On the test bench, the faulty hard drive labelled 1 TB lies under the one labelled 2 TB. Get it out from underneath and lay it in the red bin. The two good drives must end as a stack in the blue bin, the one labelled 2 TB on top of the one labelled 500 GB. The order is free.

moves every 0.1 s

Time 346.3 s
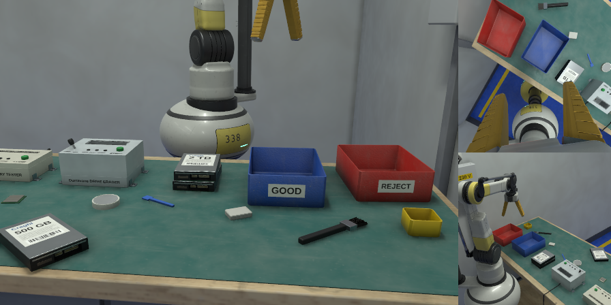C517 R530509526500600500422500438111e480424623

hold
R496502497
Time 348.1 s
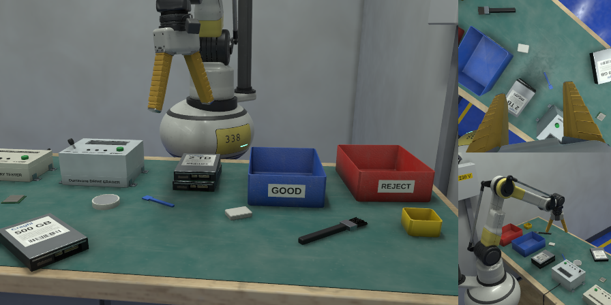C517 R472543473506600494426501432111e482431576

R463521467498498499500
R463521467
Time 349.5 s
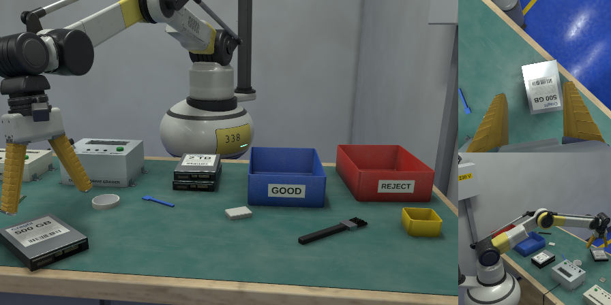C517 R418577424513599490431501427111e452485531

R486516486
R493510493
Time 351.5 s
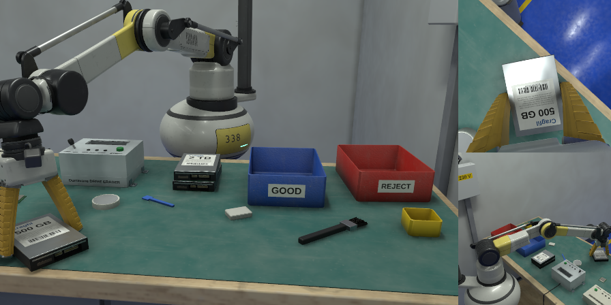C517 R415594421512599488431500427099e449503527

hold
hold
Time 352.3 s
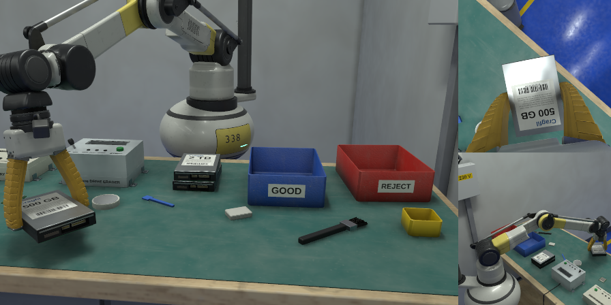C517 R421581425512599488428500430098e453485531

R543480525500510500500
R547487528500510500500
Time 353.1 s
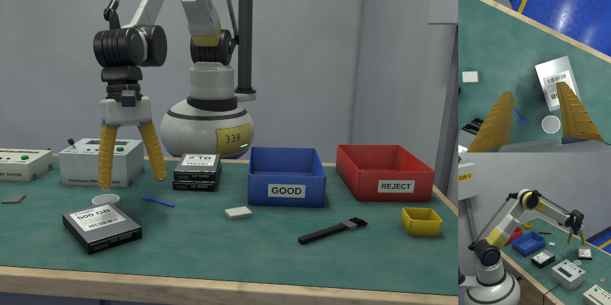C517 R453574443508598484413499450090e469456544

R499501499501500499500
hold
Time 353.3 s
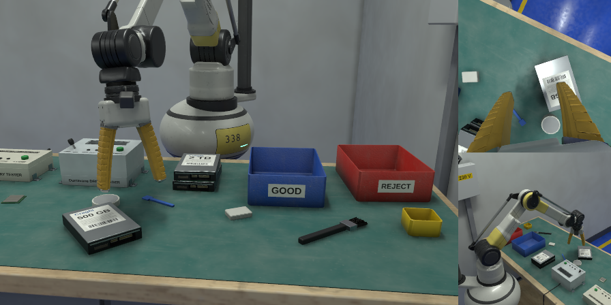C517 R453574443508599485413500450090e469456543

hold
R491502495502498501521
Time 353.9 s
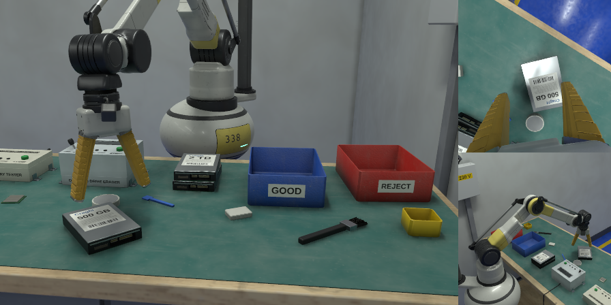C517 R442577438503600497418501442111e465468536

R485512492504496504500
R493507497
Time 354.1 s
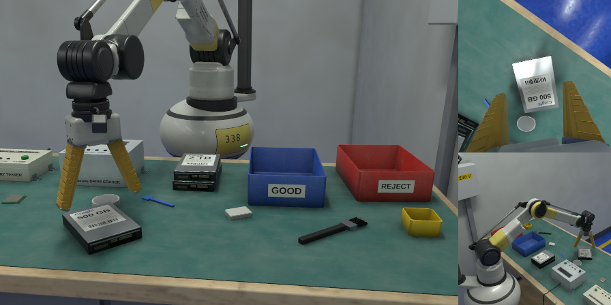C517 R438579436501600500420501440111e464473533

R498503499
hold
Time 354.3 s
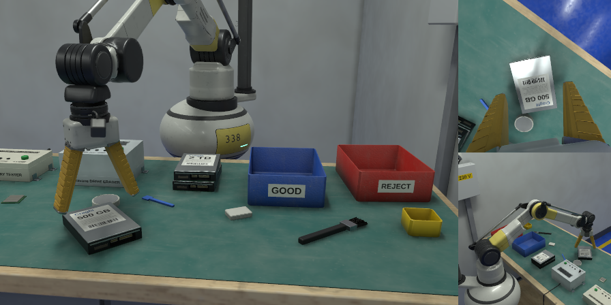C517 R438580435500600501420500440111e464474532

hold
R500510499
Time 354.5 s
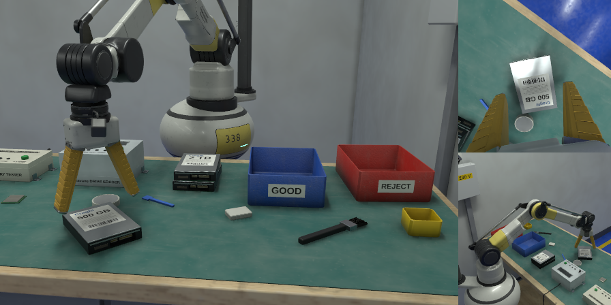C517 R438580435500600500420500440111e464474532

R499520499
R499525499
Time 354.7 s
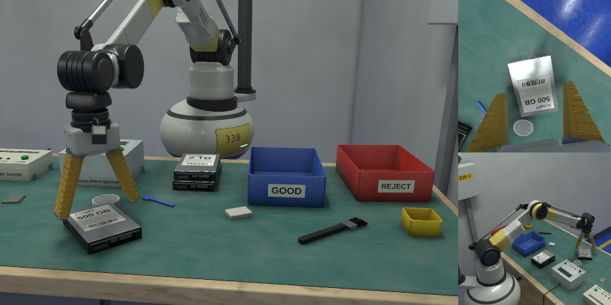C517 R437585435500600500420500440111e464476531

R499526500
R500522500
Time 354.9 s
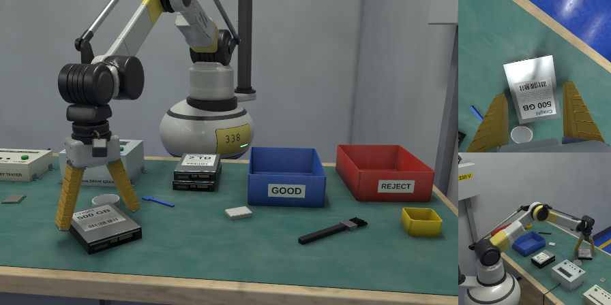C517 R437590435500600500420500440111e463479530

R500516500
R500508500
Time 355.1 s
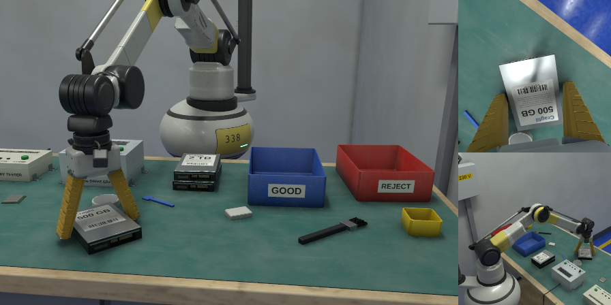C517 R437594435500600500420500440111e463482529

R500502500
hold
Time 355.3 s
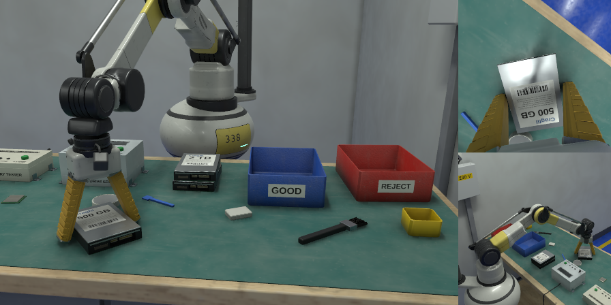C517 R437595435500600500420500440111e463482529

hold
R500500500500500500479
R500500500
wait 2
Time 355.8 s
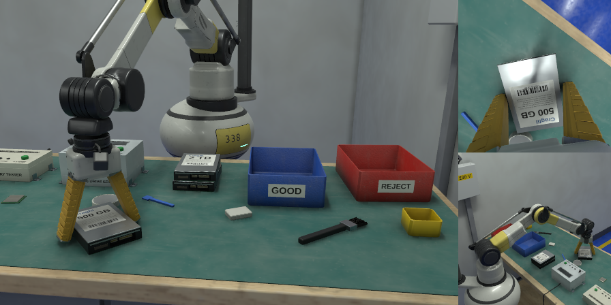C517 R437595435500600500420500440111e463482529

hold
hold
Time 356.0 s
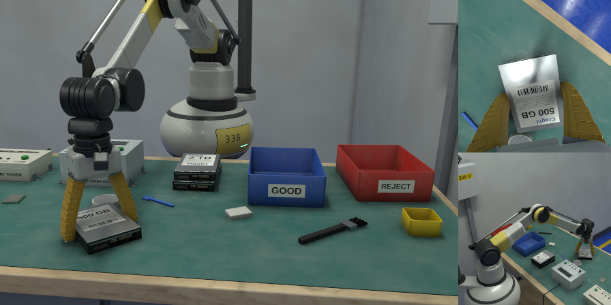C517 R437595435500600500420500440098e463482529

hold
hold
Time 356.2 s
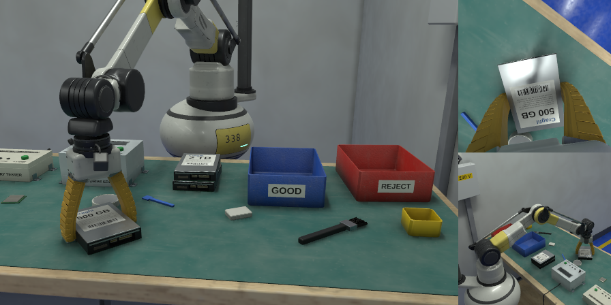C517 R437595435500600500420500440098e463482529

R500494500
R501486501
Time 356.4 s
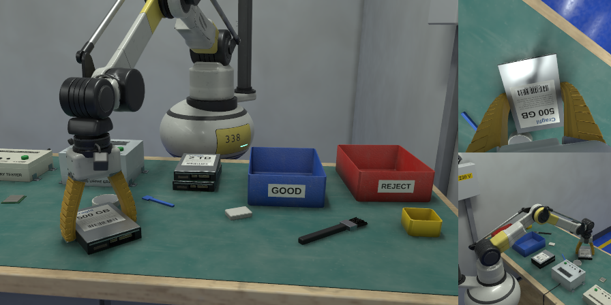C517 R437594435500600500420500440098e463482529

R505475504500501500500
R512465508500502500500
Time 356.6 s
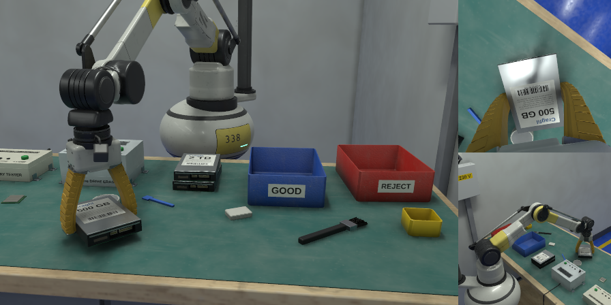C517 R438589436500600500420500440098e464478530

R523464513500505500500
R534469520500508500500
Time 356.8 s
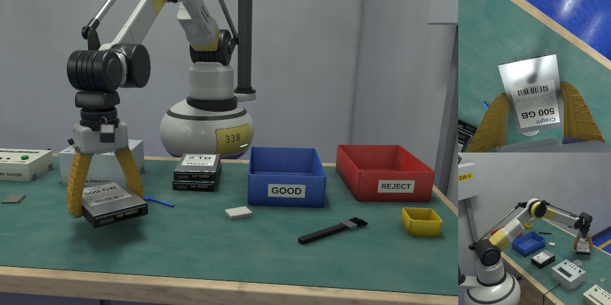C517 R442581438500600500418500443098e466471534

R543477525500510500500
R545486527500510500500
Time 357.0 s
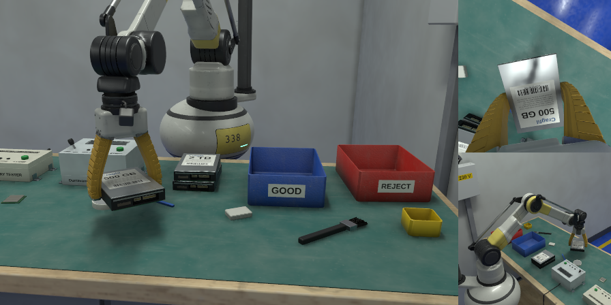C517 R452576444499600499414499449098e471462538

R546492527501510500500
R547495527501511499500
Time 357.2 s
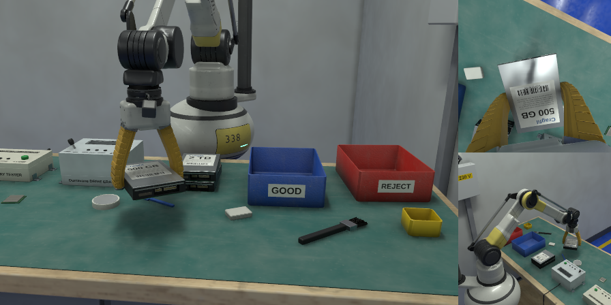C517 R462575450499600499410499456098e476456542

R547495527501511499500
R547495527501511499500
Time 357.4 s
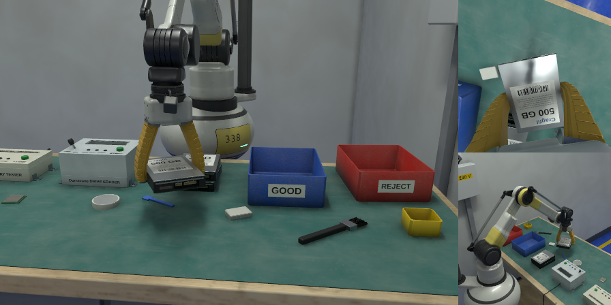C517 R472574456499600499407499464098e480452546

R547496527501511499500
R548496528500511499500
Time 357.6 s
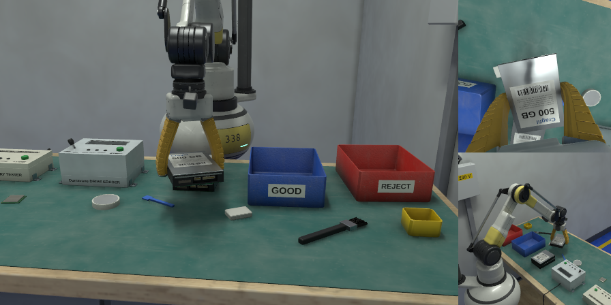C517 R482573461499600500404499472098e484448549

R548495528500510500500
R547495527501510500500
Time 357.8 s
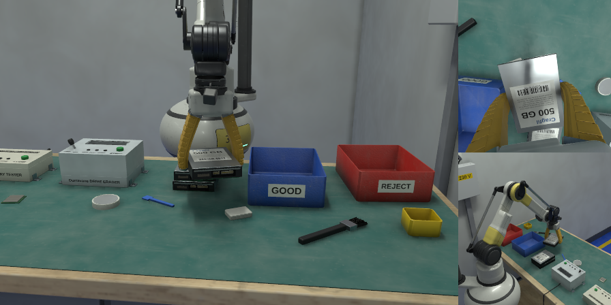C517 R492572468499600499402499480098e489445553

R548496528501511499500
R548496528501511499500
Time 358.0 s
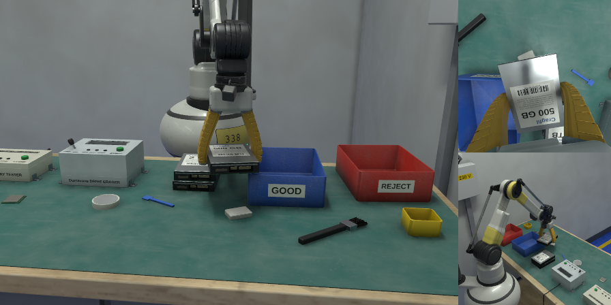C517 R503572474499600499401499488098e493443556

R547495528500511499500
R546496527500510499500
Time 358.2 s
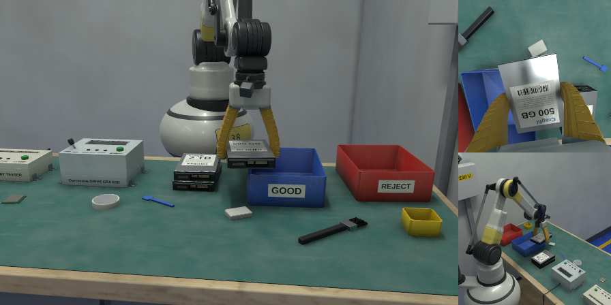C517 R513571480499600499400499497098e497440560

R545497526501509499500
R541498523501507499500
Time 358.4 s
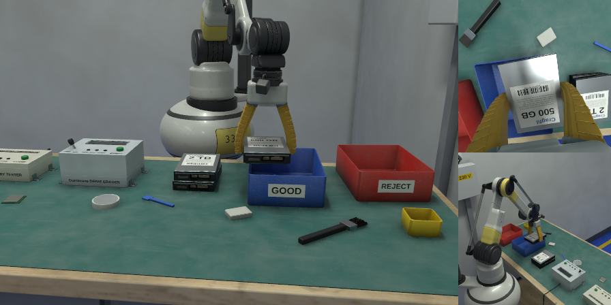C517 R523570486499600499400499504098e500439563

R532502518501505499500
R522505512
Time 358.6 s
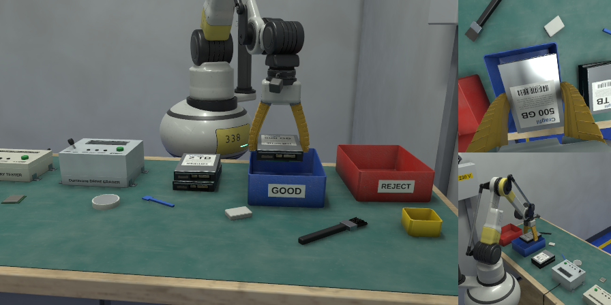C517 R530571490499600500400499508098e503439565

R512505506
hold
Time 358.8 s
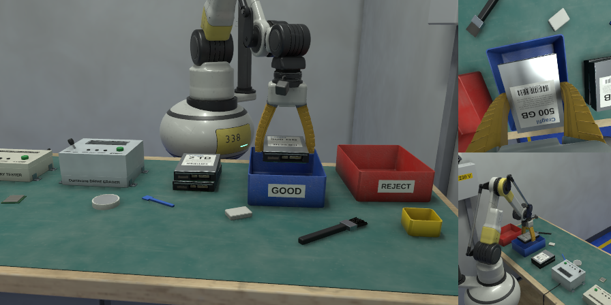C517 R533572492500600500400500508098e505439564

hold
hold
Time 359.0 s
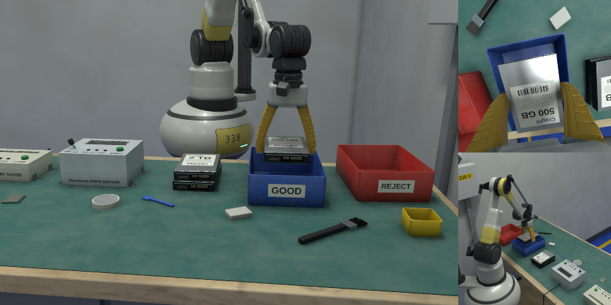C517 R533572492500600500400500508098e505439564

R501506500
R502515500
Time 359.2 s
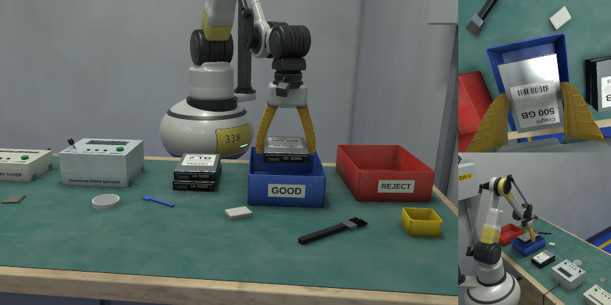C517 R533574492500600500400500508098e505440563

R502524500
R501528500
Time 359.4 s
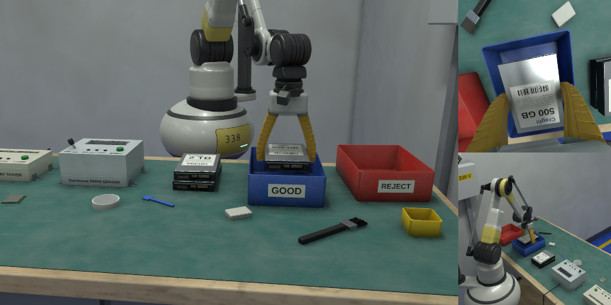C517 R534579492500600500400500508098e507442560

R500530500
R500528500
